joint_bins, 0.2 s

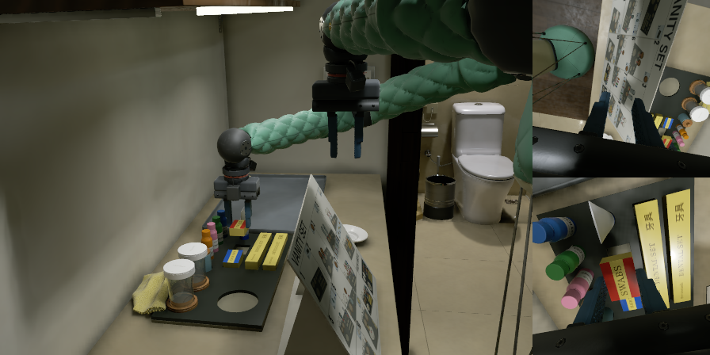R joints 53 51 -63 99 67 -90 -33, 774 -329 95, 0 0 -100, -97 24 0, 39. L joints 103 39 -96 128 100 -86 -16, 568 55 382, 0 0 -100, 97 -24 -1, 30. Torso joints 857. Base. Camera 740 921 620, -3 -95 -31, -100 5 -4

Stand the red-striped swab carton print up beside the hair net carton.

125 127 127 125 125 132 127 84 128 128 128 128 128 128 128 69 128 128 128 128
